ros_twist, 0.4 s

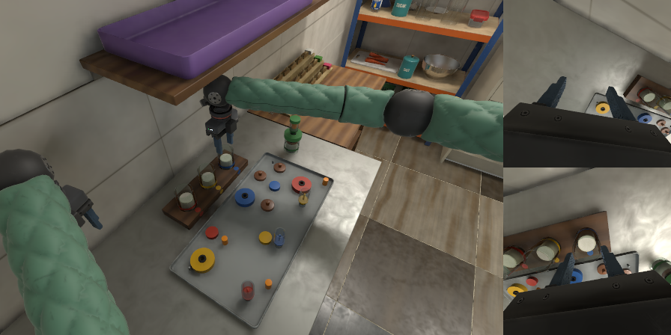R 1044 -284 120, 0 0 -100, 0 -100 0, 50. L 1060 199 205, 1 0 -100, 18 -98 0, 75. Base. Camera 599 232 725, 37 -57 -73, -84 -54 -1

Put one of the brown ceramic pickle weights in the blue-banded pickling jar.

right_twist: {linear: {x: -0.146, y: -0.032, z: -0.020}, angular: {x: -0.01, y: 0.00, z: 0.00}}
right_gripper: {position: 0.044}
left_twist: {linear: {x: -0.001, y: 0.000, z: 0.001}, angular: {x: 0.00, y: 0.00, z: 0.00}}
left_gripper: {position: 0.075}
cmd_vel: {linear: {x: 0.000, y: 0.000}, angular: {z: 0.000}}
